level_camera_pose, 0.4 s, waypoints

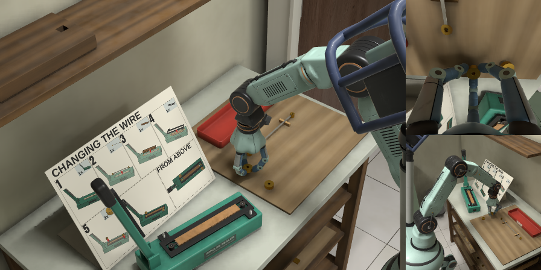R 74 1170 1159, 0 100 0, 37 0 -93, 21, tips 0 -19 146, 16 9 147, -15 9 146. Base. Camera 1214, -3 67 74, 100 4 0
R519792540500600500537500407021t500500500i500500500m500500500 B500500500

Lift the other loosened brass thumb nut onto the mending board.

R519798540500600501537501407007t500509496i488493494m509494495
